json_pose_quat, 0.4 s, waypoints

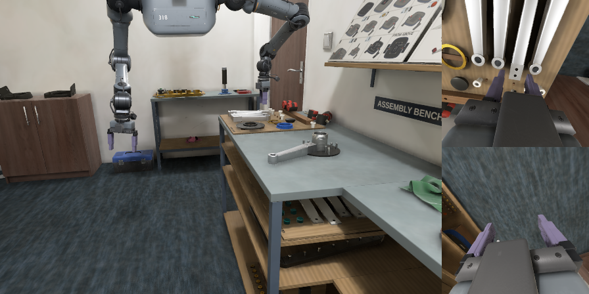R 170 -295 -10, 4 -11 -99, -21 -97 10, 94. L -219 468 101, 1 -1 -100, -100 2 -1, 45. Base. Camera 1425 -28 363, -94 13 -30, 15 99 -3
{"right": {"position": [0.170, -0.295, -0.010], "rotation": [0.055, 0.993, -0.103, 0.024], "gripper": 0.094}, "left": {"position": [-0.219, 0.468, 0.101], "rotation": [0.001, 0.700, -0.714, 0.005], "gripper": 0.045}, "base": [0.000, 0.000, 0.000]}

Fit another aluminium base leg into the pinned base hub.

{"right": {"position": [0.171, -0.295, -0.010]}, "left": {"position": [-0.222, 0.468, 0.101], "rotation": [-0.001, 0.697, -0.717, 0.001]}}
